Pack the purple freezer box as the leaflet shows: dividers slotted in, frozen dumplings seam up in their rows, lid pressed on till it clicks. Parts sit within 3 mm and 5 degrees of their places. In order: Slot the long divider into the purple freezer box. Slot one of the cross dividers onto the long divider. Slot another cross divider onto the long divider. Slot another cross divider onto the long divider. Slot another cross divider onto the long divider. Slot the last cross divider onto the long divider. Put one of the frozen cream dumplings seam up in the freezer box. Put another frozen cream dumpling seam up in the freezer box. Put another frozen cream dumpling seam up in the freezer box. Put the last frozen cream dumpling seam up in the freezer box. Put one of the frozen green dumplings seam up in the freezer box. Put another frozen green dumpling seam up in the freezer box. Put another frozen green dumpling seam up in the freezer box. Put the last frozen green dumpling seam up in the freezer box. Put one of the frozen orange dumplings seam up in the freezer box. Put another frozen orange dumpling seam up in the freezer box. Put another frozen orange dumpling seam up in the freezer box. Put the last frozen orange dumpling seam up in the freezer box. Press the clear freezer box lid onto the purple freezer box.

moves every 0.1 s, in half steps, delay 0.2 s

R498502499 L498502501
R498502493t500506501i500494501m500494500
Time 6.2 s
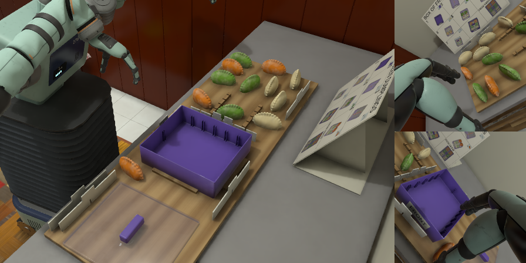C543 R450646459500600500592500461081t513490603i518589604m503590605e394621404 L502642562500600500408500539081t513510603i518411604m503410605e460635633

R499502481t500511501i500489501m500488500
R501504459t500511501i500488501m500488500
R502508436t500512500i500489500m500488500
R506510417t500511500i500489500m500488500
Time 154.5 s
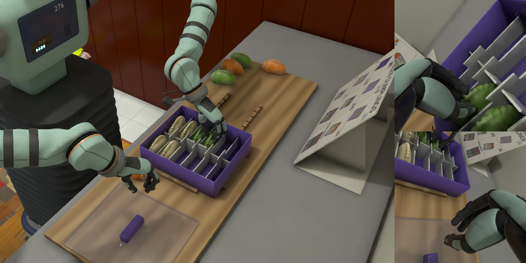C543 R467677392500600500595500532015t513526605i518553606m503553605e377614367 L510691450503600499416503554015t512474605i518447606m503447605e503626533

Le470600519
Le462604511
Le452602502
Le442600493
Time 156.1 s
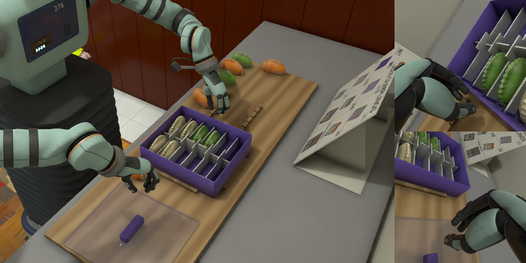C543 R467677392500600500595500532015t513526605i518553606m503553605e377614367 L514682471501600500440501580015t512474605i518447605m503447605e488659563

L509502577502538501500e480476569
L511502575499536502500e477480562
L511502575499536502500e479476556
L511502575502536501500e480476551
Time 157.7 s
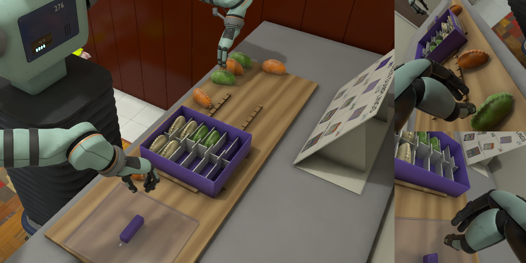C543 R467677392500600500595500532015t513526605i518553606m503553605e377614367 L523683531500600499534501594015t512474605i518447605m503447605e476643595

hold
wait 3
L496502499
hold
hold
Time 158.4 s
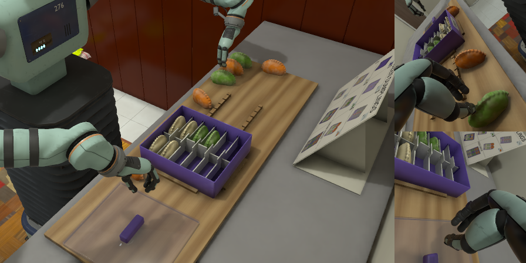C543 R467677392500600500595500532015t513526605i518553606m503553605e377614367 L523683531500600500535500594015t512474605i518447605m503447605e476643595

L500514500500498500500
L500528500e496522493
L500532500
L498530499t500495499i500501500m500503500
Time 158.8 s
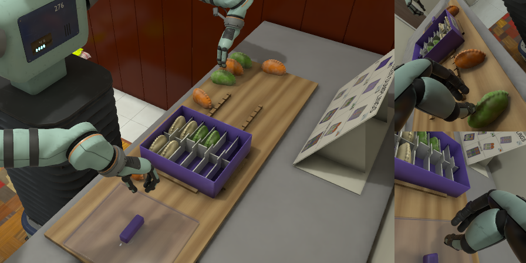C543 R467677392500600500595500532015t513526605i518553606m503553605e377614367 L523685531500600500534500594015t512474605i518447605m503447605e475646594

L498524501t500493499i500504500m500505500
L498516501m500505500
L498508499t500496500i500504500m500505500
Lt500497500i500504500m500505500
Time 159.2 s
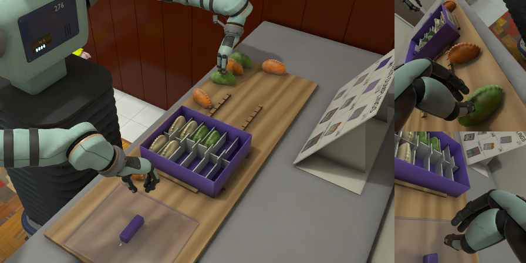C543 R467677392500600500595500532015t513526605i518553606m503553605e377614367 L523691531500600500534500594006t512469604i518450605m503451605e475649593

Lt500502500i500504500m500506500
Li500504500m501500499
Li500505500
L499490502t500497499i500501500m500502499
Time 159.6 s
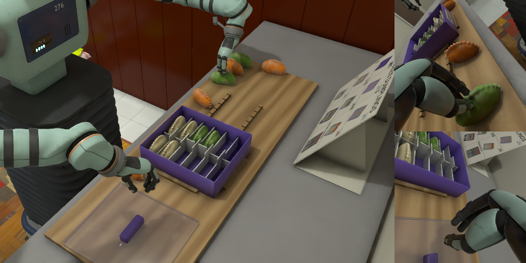C543 R467677392500600500595500532015t513526605i518553606m503553605e377614367 L523691531500600500534500594003t512470605i518454605m503455606e475649593

L498472499500498500500t501494499i500501499m500504500
L496444493500496500500
L491424481500492500500
L481428454500482500500t500495499i500502499
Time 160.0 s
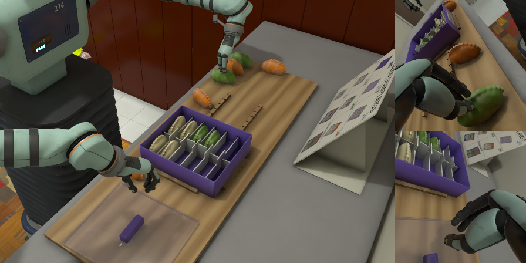C543 R467677392500600500595500532015t513526605i518553606m503553605e377614367 L523687531500600500533500594002t513470604i518454605m503455606e476645595

L473444429500472500500
L467466415500466500500t499496499e516496486
L464488408498462499500
L465498404498462499500
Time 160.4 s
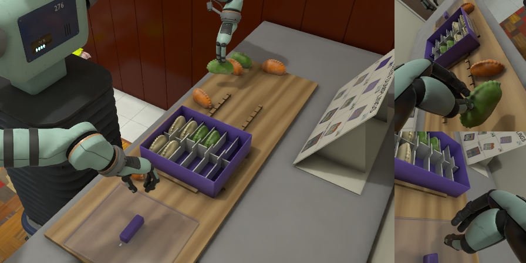C543 R467677392500600500595500532015t513526605i518553606m503553605e377614367 L519673519500600501517499598002t513469605i518454605m503456606e479640594

L464500403498462501500
L464500403496462499500e532522449
L465500404496462499500e533528436
L464500403498460499500e537526423
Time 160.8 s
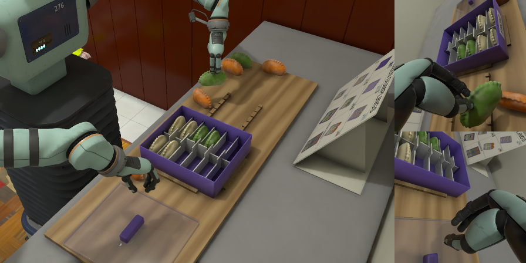C543 R467677392500600500595500532015t513526605i518553606m503553605e377614367 L510672496500600501485499599001t513469605i518454605m503456606e485642585

L464502403498460499500e538526411
L464502403498462499500e535526400
L464500401499462498500m500503498
L464500401499462498500
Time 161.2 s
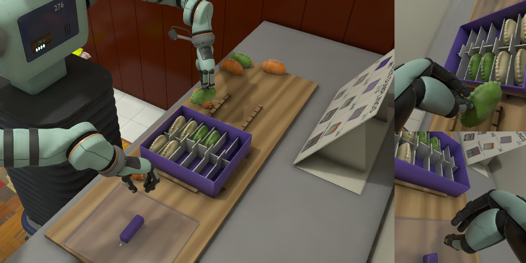C543 R467677392500600500595500532015t513526605i518553606m503553605e377614367 L503672475499600501457499590001t513469605i518454605m503456606e493648567

L464502403498462499500
L463502405498462499500
L465504406501462498500
L468506411501464498500
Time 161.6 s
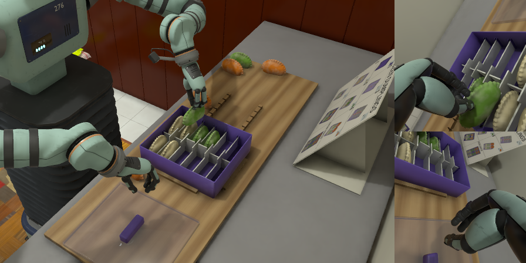C543 R467677392500600500595500532015t513526605i518553606m503553605e377614367 L496672456499600500435499576001t513469605i518454605m503456605e497650540

L469510421499470498500e475506398
L478508444499478498500
L485506469498486499500
L491504487498494499500
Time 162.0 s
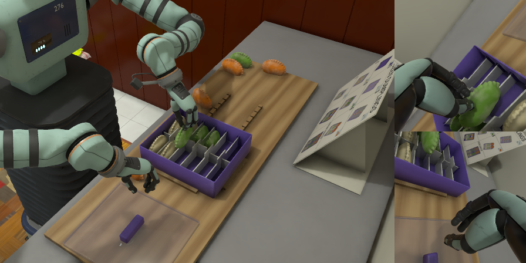C543 R467677392500600500595500532015t513526605i518553606m503553605e377614367 L490674437500600501418500557001t513469605i518454605m503456605e492650519

L497502497
hold
hold
hold
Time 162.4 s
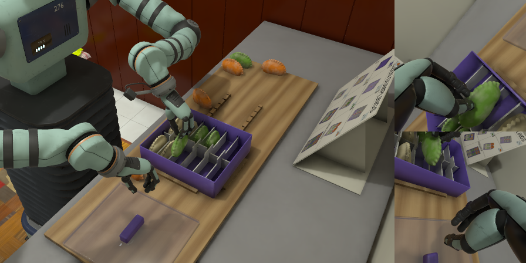C543 R467677392500600500595500532015t513526605i518553606m503553605e377614367 L489674434500600500416500554001t513469605i518454605m503456605e491651516

hold
L499502504
L501502504
hold
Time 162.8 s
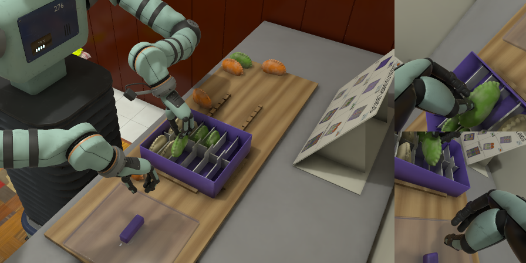C543 R467677392500600500595500532015t513526605i518553606m503553605e377614367 L489674434500600500416500555001t513469605i518454605m503456605e491651516

hold
hold
L500500500504504499500
L501500498508510500500
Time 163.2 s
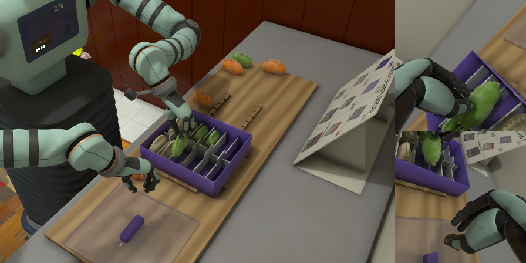C543 R467677392500600500595500532015t513526605i518553606m503553605e377614367 L489674435500600500416500555001t513469605i518454605m503456605e492651517

L501500498511512499500
L500502500511510499500
L499504502506506500500
L499508502
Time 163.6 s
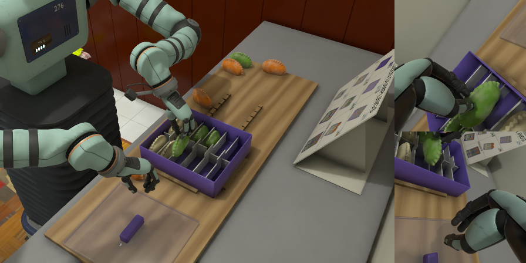C543 R467677392500600500595500532015t513526605i518553606m503553605e377614367 L489674434501600508421496561001t513469605i518454605m503456605e492649515

L499520502
L499530502
L499528502
L498520501
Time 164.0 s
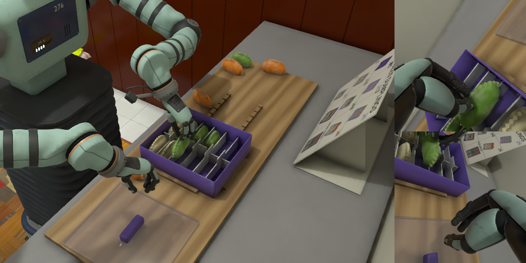C543 R467677392500600500595500532015t513526605i518553606m503553605e377614367 L489677434501600508421496561001t513469605i518454605m503456605e491651515

hold
hold
hold
L499516504499500502500
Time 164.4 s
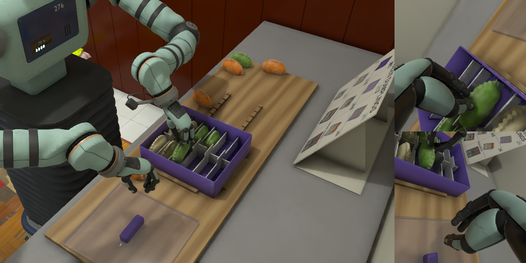C543 R467677392500600500595500532015t513526605i518553606m503553605e377614367 L489681434501600508421496561001t513469605i518454605m503456605e491652516

L499528504497500503500
L499520502
hold
hold
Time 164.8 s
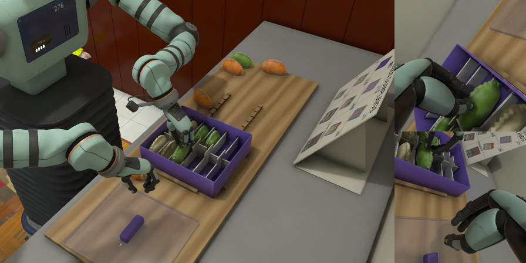C543 R467677392500600500595500532015t513526605i518553606m503553605e377614367 L489684434500600507421495561001t513469605i518454605m503456605e490654517

L499500502
L499502502
L499512502502498501500
L499524504502496501500
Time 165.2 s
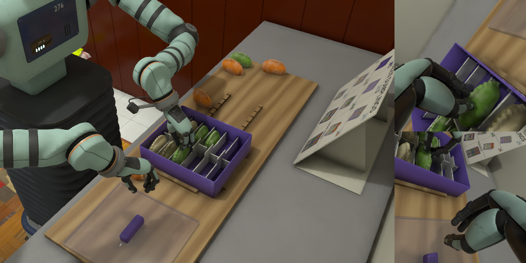C543 R467677392500600500595500532015t513526605i518553606m503553605e377614367 L489685434500600507421495561001t513469605i518454605m503456605e490654517

L499526504
L499522502t499497499m500502499
L499514502t500499500i500501500m500501500
L498508501t500501500i500499500m500499500
